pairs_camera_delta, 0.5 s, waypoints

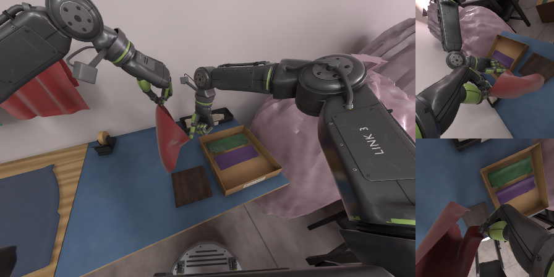R -67 -7 542, -50 86 6, 42 18 89, 0, tips 11 49 123, 22 44 123, 6 45 62, -10 43 56, -22 42 51. L -148 -116 419, -19 39 90, -98 1 -21, 0, tips 15 -43 124, 24 -52 126, 6 -51 125, -10 -43 56, -22 -42 51. Base. Head -3 46. Camera 1424, 0 -69 -72

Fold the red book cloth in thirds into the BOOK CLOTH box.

R: position x=+0 y=+0 z=+0 rotation rx=+0.0 ry=+0.0 rz=+0.1 thumb thumb_x=+6 thumb_y=+11 thumb_z=-3 index index_x=-2 index_y=-9 index_z=-4 middle middle_x=+0 middle_y=-1 middle_z=+0 ring ring_x=+0 ring_y=+0 ring_z=+0 little little_x=+1 little_y=-1 little_z=+1 | L: position x=+1 y=-1 z=-1 rotation rx=+0.2 ry=+0.0 rz=+0.3 thumb thumb_x=+2 thumb_y=-15 thumb_z=-6 index index_x=-3 index_y=+8 index_z=-4 middle middle_x=-1 middle_y=+7 middle_z=-4 ring ring_x=+0 ring_y=+0 ring_z=+0 little little_x=+1 little_y=+1 little_z=+1 | base forward=+0 left=+0 turn_left=+0.0 | head pan=-0.1 tilt=+0.0
